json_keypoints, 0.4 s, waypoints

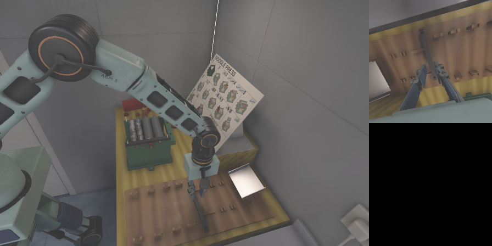R 581 -50 78, 0 -1 -100, -100 -3 0, 26. Base. Camera 406 -412 700, 24 75 -62, 96 -27 4
{"arm": {"points": [581.0, -49.0, 198.2, 603.6, -49.0, 78.1, 558.0, -50.3, 78.2]}, "base": [0.0, 0.0, 0.000]}

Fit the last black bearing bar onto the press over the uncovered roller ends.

{"arm": {"points": [581.2, -49.4, 162.9, 603.8, -49.4, 42.9, 558.3, -50.7, 42.9]}, "base": [0.0, 0.2, 0.000]}
